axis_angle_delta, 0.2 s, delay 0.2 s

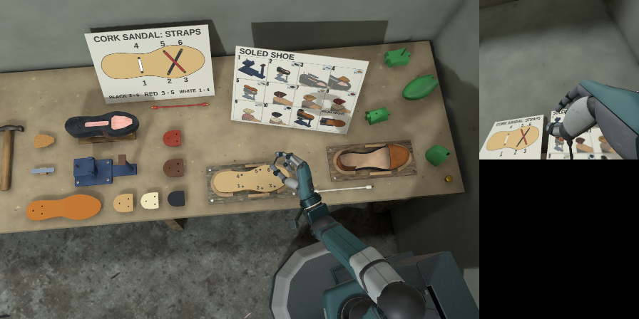R 161 -506 262, 54 -81 -24, -51 -54 67, 15, tips 15 25 124, 15 68 125, 6 44 74. Base. Camera 382 -213 1482, -10 -26 -96, -94 33 0

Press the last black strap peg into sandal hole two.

position: -1.2 -0.2 -0.1; rotation: -0.12 -0.98 0.15 17.4; gripper: 1.6; thumb: 0.0 0.0 0.0; index: 0.0 0.0 0.0; middle: 0.0 0.0 0.0
base: 0.0 0.0 0.0
